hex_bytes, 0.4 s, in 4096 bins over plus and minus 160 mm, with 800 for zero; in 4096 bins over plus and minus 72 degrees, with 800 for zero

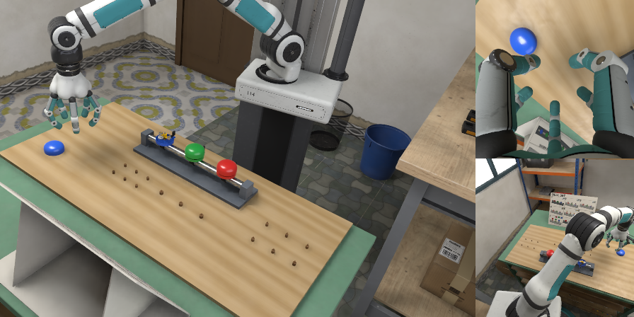R -382 678 1044, 1 100 -1, 82 -1 -57, 74, tips 0 -45 147, 43 -14 147, 26 36 146, -26 36 147, -43 -14 147. Base. Camera 812, 7 58 81, 99 -12 0

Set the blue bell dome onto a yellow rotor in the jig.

6AA55FA2E7FA80146687F800800800800800800800800800800800800800800800800800800
